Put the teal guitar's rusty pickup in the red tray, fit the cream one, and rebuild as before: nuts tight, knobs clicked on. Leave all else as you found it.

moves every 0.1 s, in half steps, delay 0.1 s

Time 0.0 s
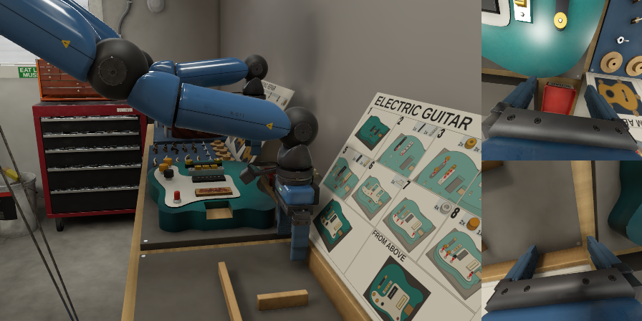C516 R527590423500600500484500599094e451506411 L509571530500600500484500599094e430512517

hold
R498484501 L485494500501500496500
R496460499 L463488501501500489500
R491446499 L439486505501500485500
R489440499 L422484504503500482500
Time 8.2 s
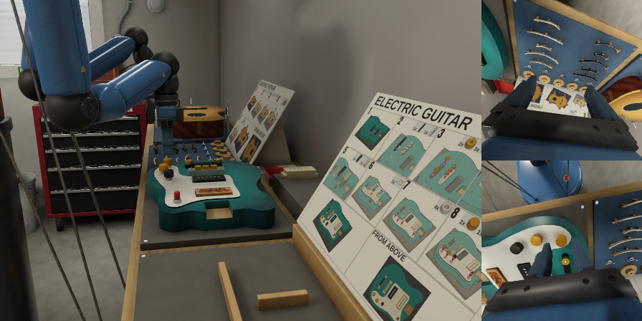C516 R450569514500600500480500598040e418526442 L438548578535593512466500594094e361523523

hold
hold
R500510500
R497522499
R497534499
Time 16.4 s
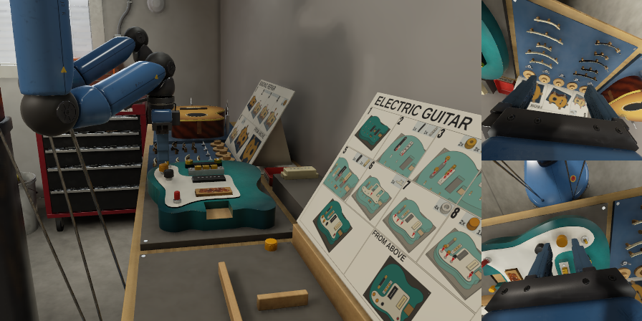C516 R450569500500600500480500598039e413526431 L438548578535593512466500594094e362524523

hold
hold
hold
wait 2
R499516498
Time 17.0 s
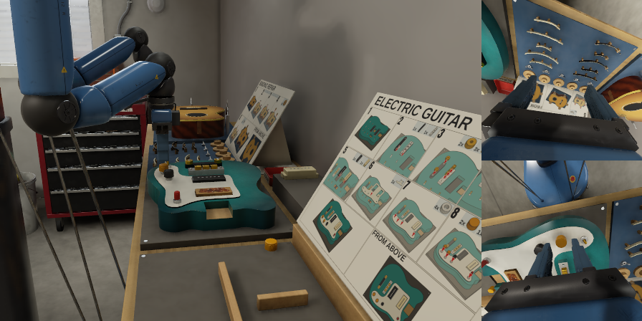C516 R450569500500600500480500598039e413526431 L438548578535593512466500594094e361523523

R499532498
R499536498
R500530500499500498500
R500516500
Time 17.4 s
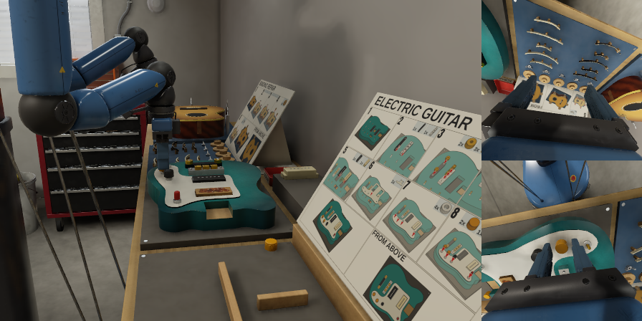C516 R450575500500600500480500598039e412526430 L438548578535593512466500594094e361524523

R500504500
hold
R500500500500500500476
hold
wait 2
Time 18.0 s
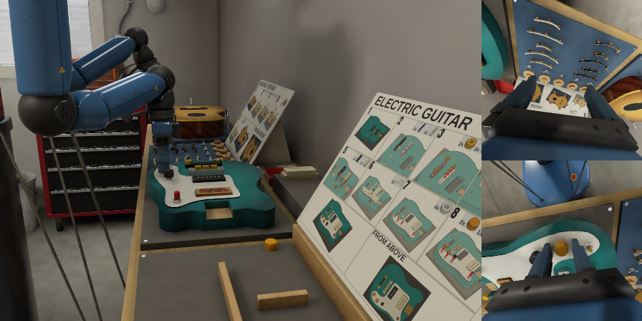C516 R450577500500600500480500598038e412526430 L438548578535593512466500594094e362524523

hold
hold
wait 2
R500490500
R500478500
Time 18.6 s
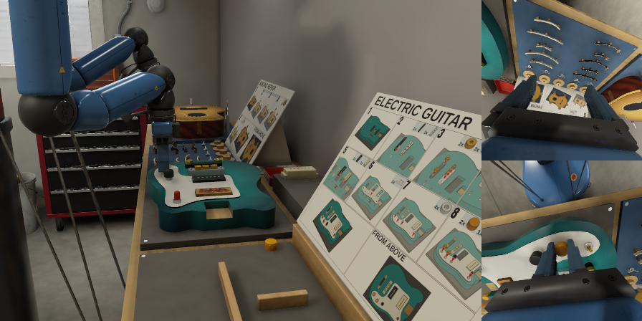C516 R450577500500600500480500598024e412526430 L438548578535593512466500594094e362524523

R500474500
R501476497
R515474482
R532476462
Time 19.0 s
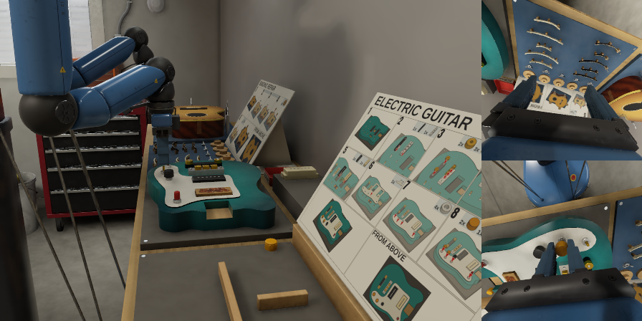C516 R450571499500600500480500598024e413526430 L438548578535593512466500594094e361523523

R548482440
R558492427
R563498421
R565498420
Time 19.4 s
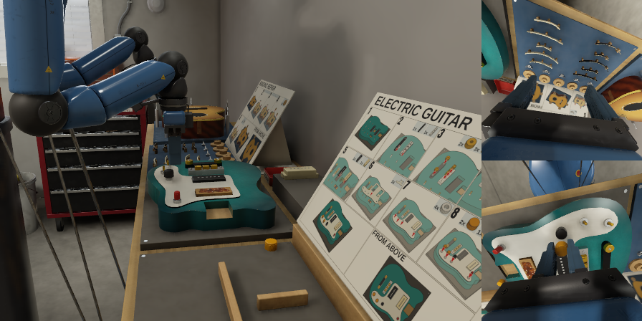C516 R462568486500600501480499598024e409526428 L438548578535593512466500594094e362523523

R565500420
R565500420
R567500420
R567500420
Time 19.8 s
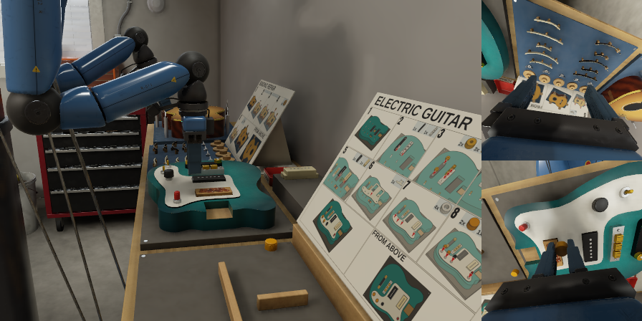C516 R476568468500600501480499598024e406526431 L438548578535593512466500594094e361523523

R567500420
R565500420
R567500420
R567500420
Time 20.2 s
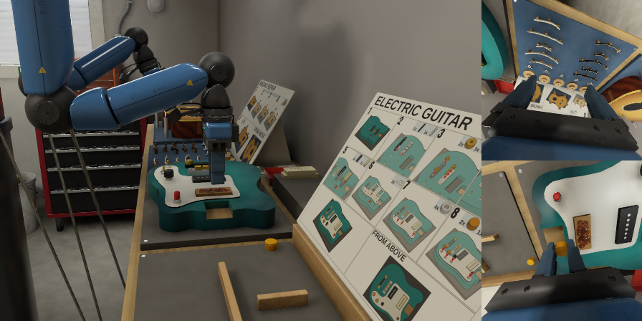C516 R490568451500600501480499598024e412526436 L438548578535593512466500594094e361523523

R567500420
R565500422
R565502422
R567506420
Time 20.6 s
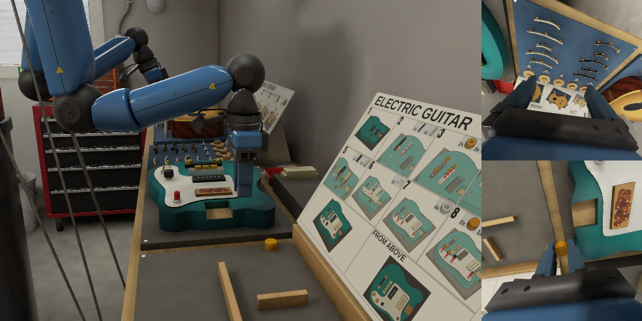C516 R505568433500600500480500598024e425526436 L438548578535593512466500594094e361523523

R563520423
R558536431
R543560451
R525578473
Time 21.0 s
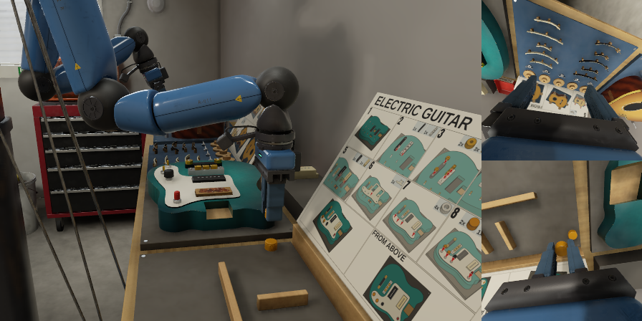C516 R518574417500600500480500598024e438524433 L438548578535593512466500594094e362523523

R510580491
R501568497
R498550501
R501530502
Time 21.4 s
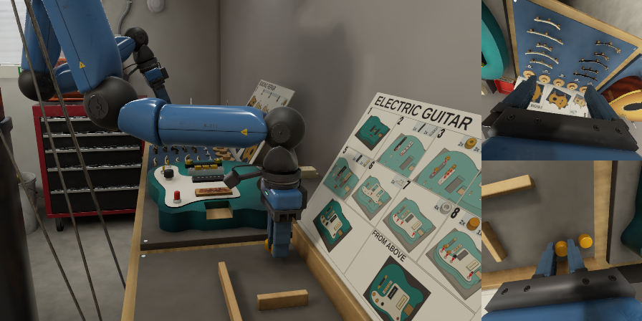C516 R519590415500600500480500598024e442523431 L438548578535593512466500594094e362523523

R501512502
hold
hold
R500500500500500500511
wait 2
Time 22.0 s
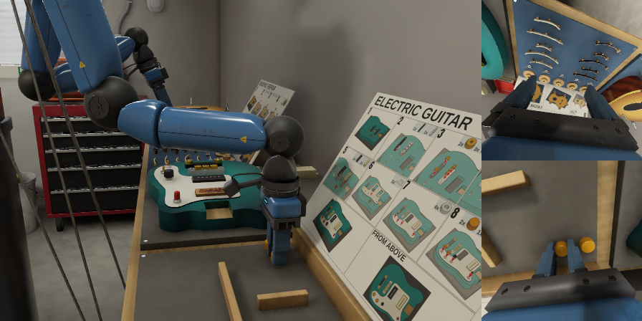C516 R520593415500600500480500598024e442523431 L438548578535593512466500594094e361523523

hold
hold
hold
R500486500
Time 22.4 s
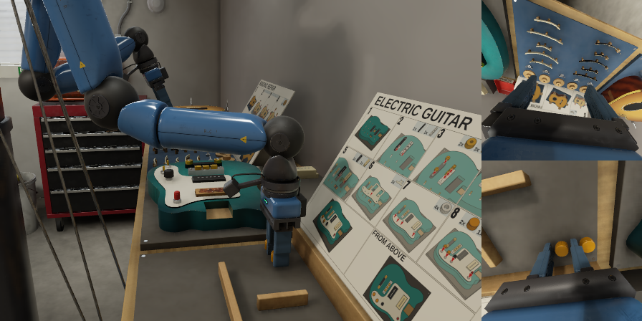C516 R520593415500600500480500598035e442523431 L438548578535593512466500594094e361524523

R500460500
R496432506
R488412514
R474412529501500502504
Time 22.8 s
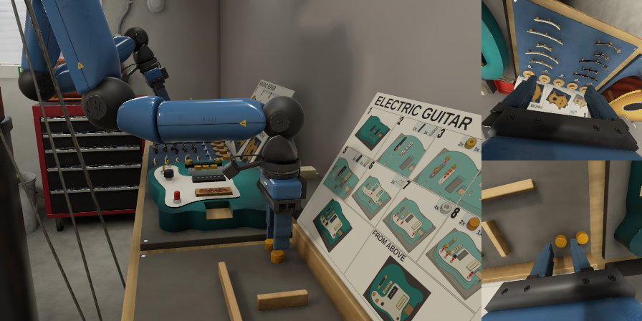C516 R519582416501600500480501598035e440523432 L438548578535593512466500594094e362523523

R454430553
R438456570
R431480579
R428496582
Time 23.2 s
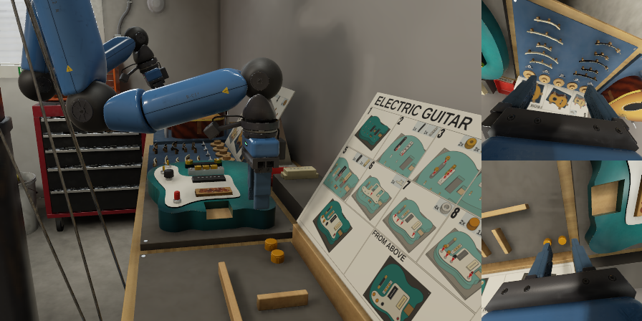C516 R508569428500600499480501598039e432525435 L438548578535593512466500594094e361524523

R426502583
R426502583
R428502582
R428502582
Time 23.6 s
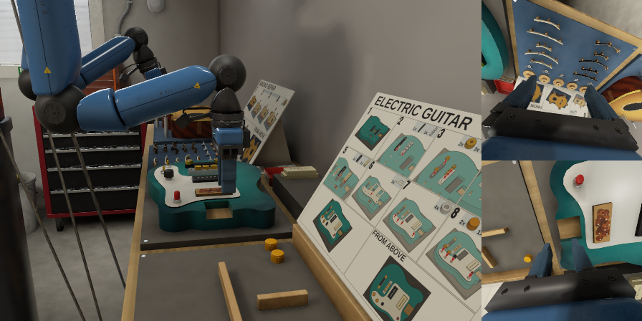C516 R492569446500600499480501598039e416527437 L438548578535593512466500594094e361524523

R428502582
R428502582
R426502585
R426502585
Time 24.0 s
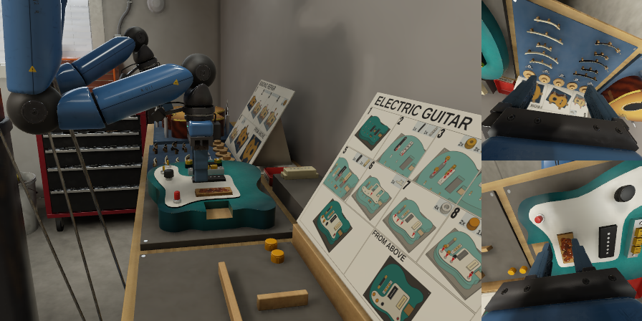C516 R476569464500600499480501598039e406526432 L438548578535593512466500594094e362524523

R428500582
R431502579
R437502573
R453500555
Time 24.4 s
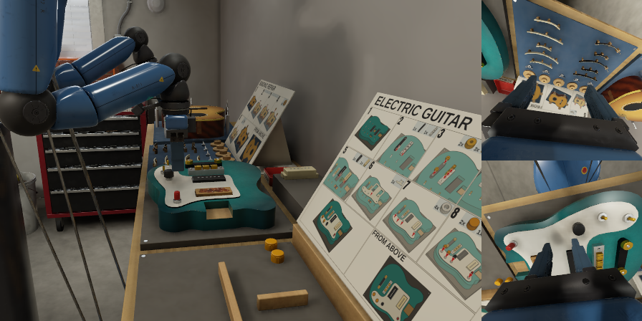C516 R461569481500600499480501598039e405525426 L438548578535593512466500594094e362524523

R472500532
R486502515
hold
R499500503
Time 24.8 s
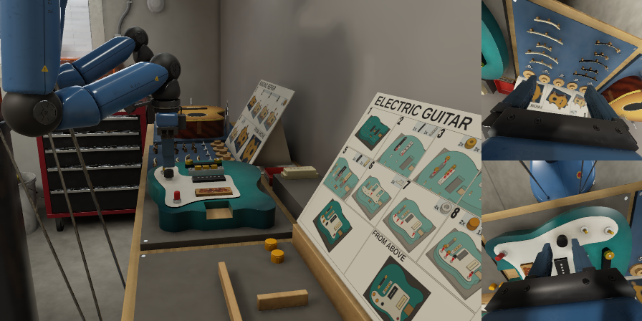C516 R456569488500600500480500598039e407526426 L438548578535593512466500594094e362524523

hold
hold
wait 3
R499516498
R499532498
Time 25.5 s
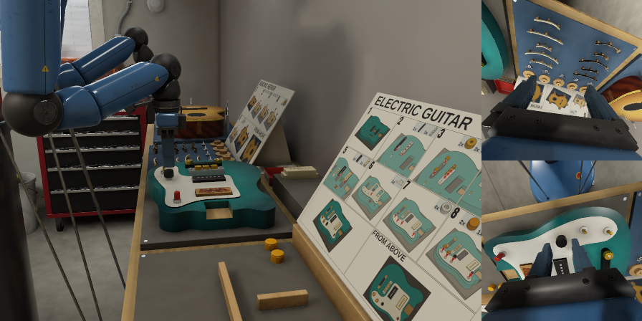C516 R456570488500600500480500598039e408526426 L438548578535593512466500594094e361523523

R500536500
R500530500
R500516500
hold
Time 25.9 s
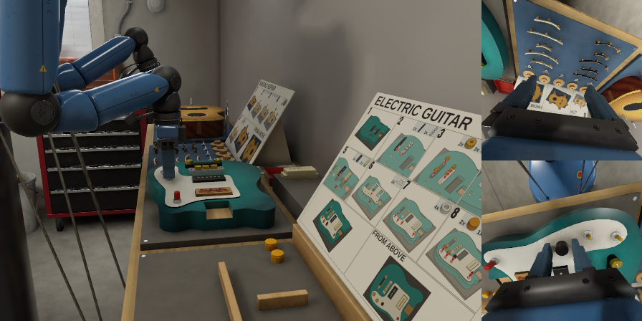C516 R456577488500600500480500598039e407525425 L438548578535593512466500594094e361524523

hold
R500498500500500500476
hold
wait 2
R500500500
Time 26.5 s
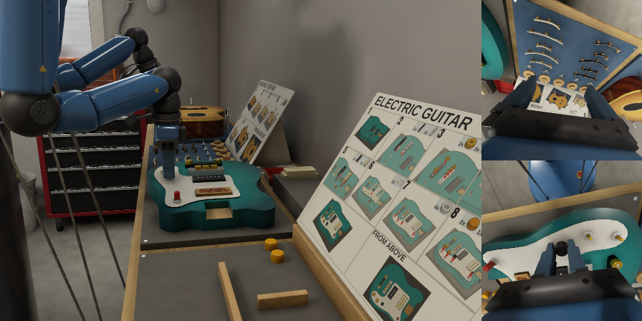C516 R456577488500600500480500598025e407525425 L438548578535593512466500594094e361524523

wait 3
R500490500
R500480500
R500474500
R501474496
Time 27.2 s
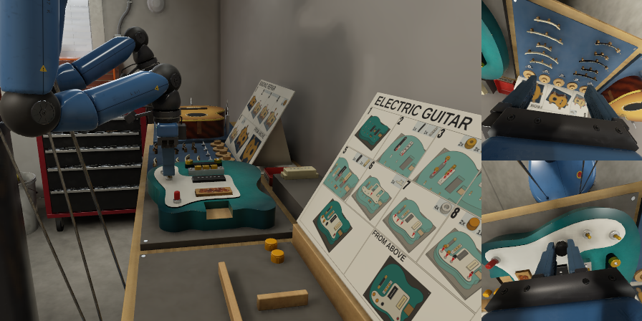C516 R456575488500600500480500598024e407525425 L438548578535593512466500594094e362523523

R516474478
R535476457
R551484435
R562492419
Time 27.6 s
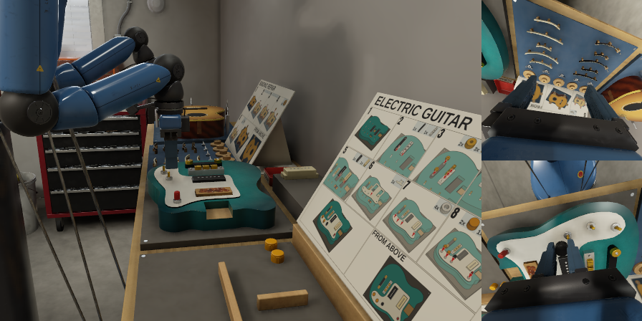C516 R459569483499600500480499598024e406525426 L438548578535593512466500594094e362523523

R567496413
R569498413
R569500413
R569502413
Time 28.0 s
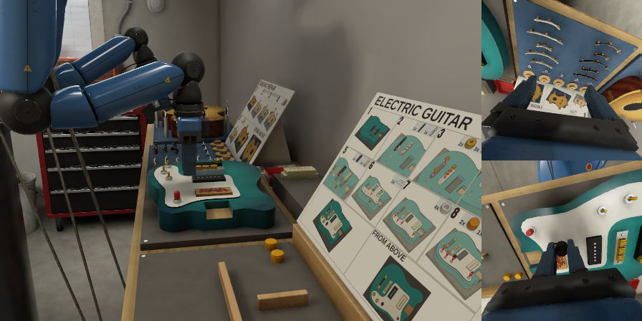C516 R473568465499600501480499598024e403525431 L438548578535593512466500594094e362523523

R571500412
R571500412
R569500413
R567502413
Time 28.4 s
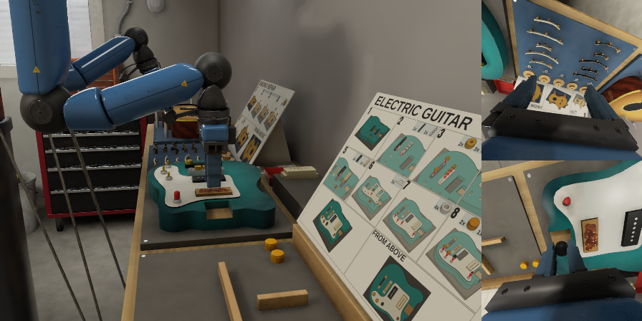C516 R489568446499600501480499598024e411526436 L438548578535593512466500594094e361523523

R564514417
R560530424
R544558446
R524582471
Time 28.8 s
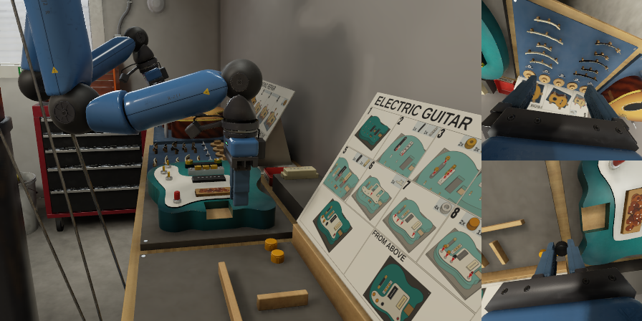C516 R503571428499600501480499598024e425526436 L438548578535593512466500594094e362523523

R509588489
R503576497
R500554500
R498530501
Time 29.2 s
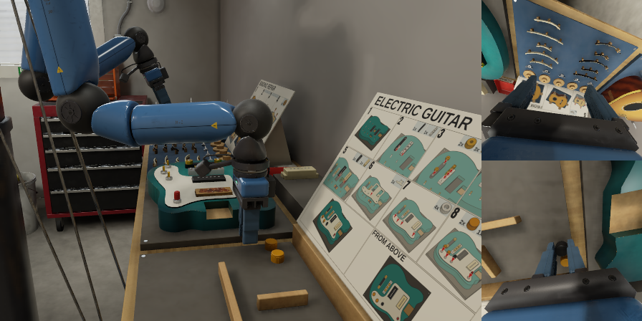C516 R506589424499600500480500598024e427526435 L438548578535593512466500594094e362524523

R498514501
hold
hold
R501502502500500500511
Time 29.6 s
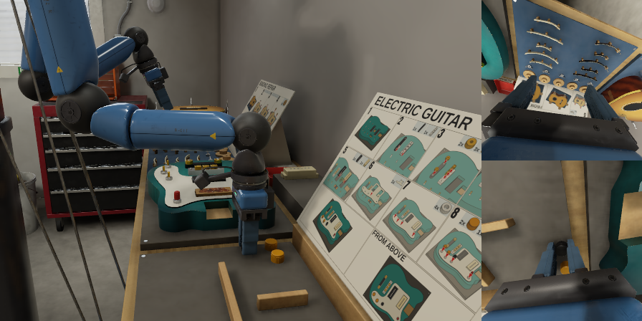C516 R506593424500600500480500598024e427526435 L438548578535593512466500594094e361523523

hold
hold
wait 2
R500500500
R500484500
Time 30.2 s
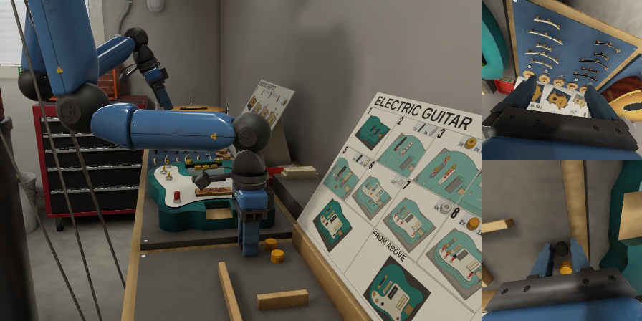C516 R506593424500600500480500598035e427526435 L438548578535593512466500594094e361524523

R500458500
R496434501
R488416508
R471416520500500500492
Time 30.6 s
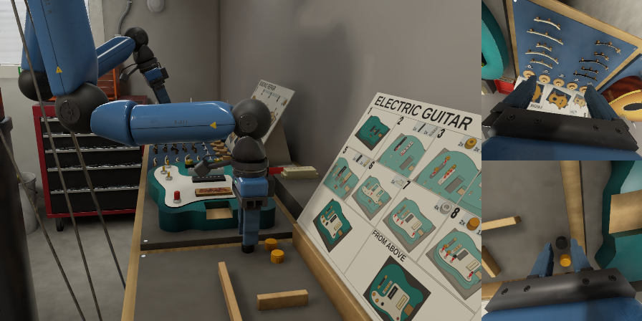C516 R506585424500600500480500598035e426526435 L438548578535593512466500594094e362524523

R450430535
R433454547
R420478553
R415494555
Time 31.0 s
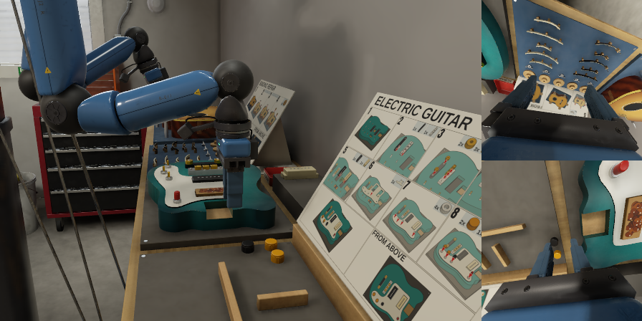C516 R496570431501600499480501598034e417527437 L438548578535593512466500594094e362524523

R415500557
R419502555
R420502553
R434502544
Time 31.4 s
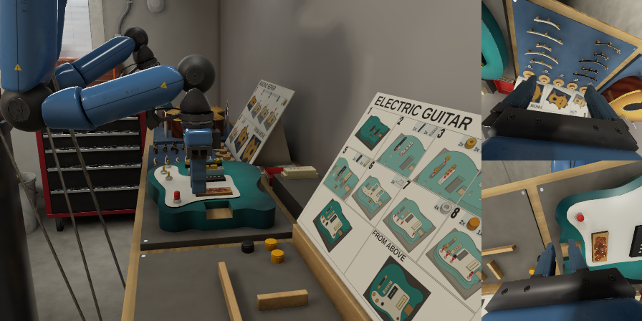C516 R478569443501600499480501598027e399525435 L438548578535593512466500594094e361524523

R457502529
R478500516
R490500507
hold
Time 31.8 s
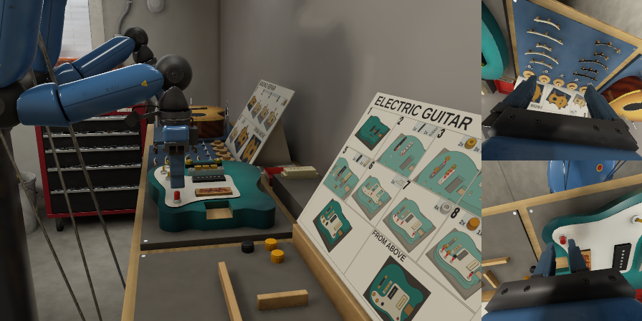C516 R467569450500600499480501598027e391523430 L438548578535593512466500594094e362524523

hold
hold
hold
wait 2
R500518500
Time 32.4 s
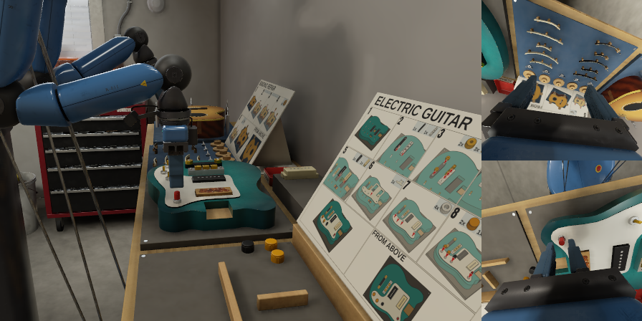C516 R467569450500600500480500598027e391523430 L438548578535593512466500594094e362523523

R500534500
R500536500
R500528500
R498516501
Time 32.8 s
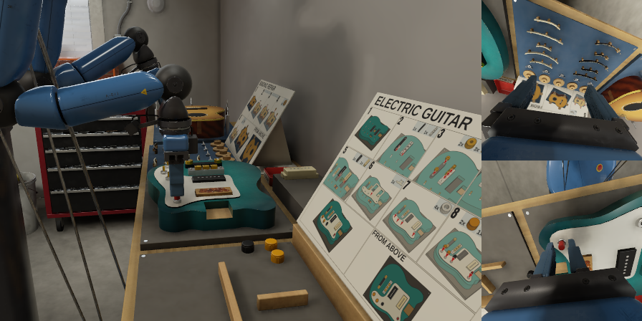C516 R467575450500600500480500598027e390523430 L438548578535593512466500594094e361524523

hold
hold
R500498500500500500480
hold
hold
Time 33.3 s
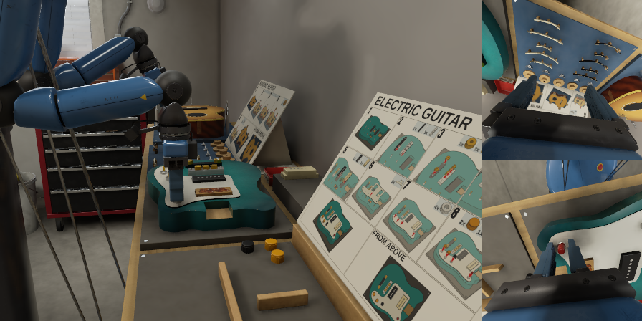C516 R467577450500600500480500598027e390522429 L438548578535593512466500594094e361523523

hold
hold
R500500500
hold
hold
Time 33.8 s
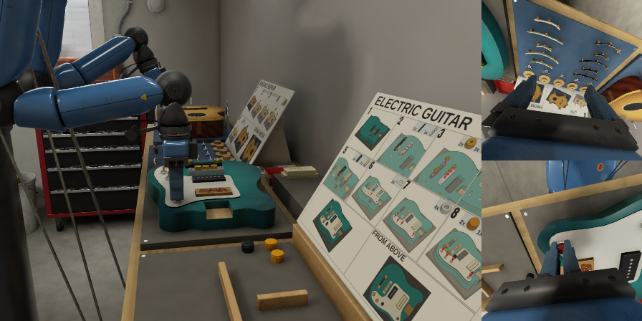C516 R467577450500600500480500598012e390522429 L438548578535593512466500594094e362523523

R500490500
R500480500
R500470500
R503468497
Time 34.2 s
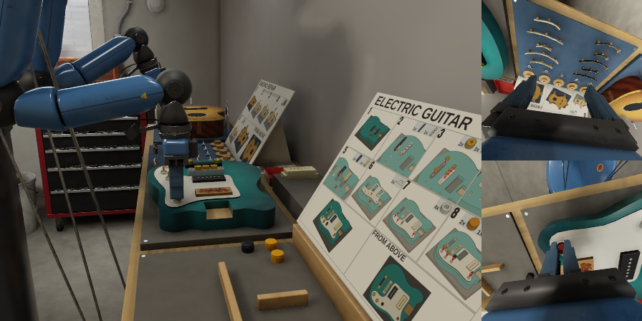C516 R467575450500600500480500598012e390522430 L438548578535593512466500594094e362524523

R518472484
R538476467
R559484448
R573492434
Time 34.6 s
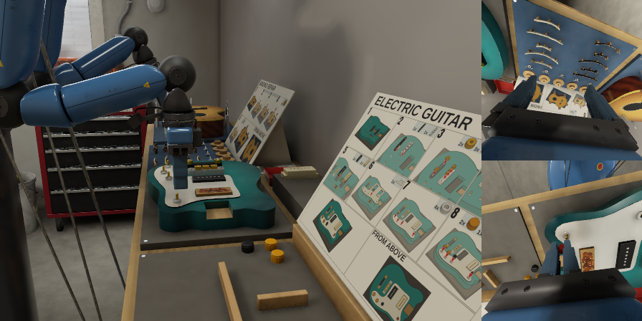C516 R471569447500600500480500598012e393524433 L438548578535593512466500594094e361523523

R580498428
R580500428
R578502429
R576504429
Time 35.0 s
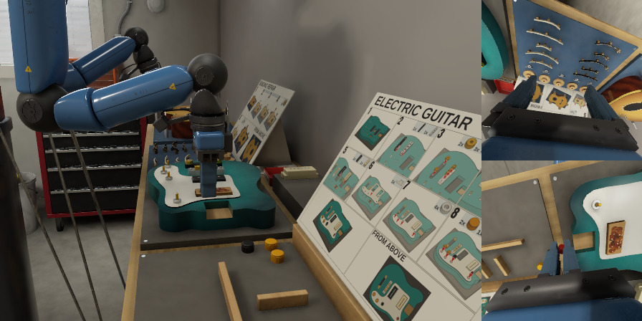C516 R488568431500600500480499598012e410526437 L438548578535593512466500594094e362523523

R576516429
R572534435
R552560454
R529580474499500498500
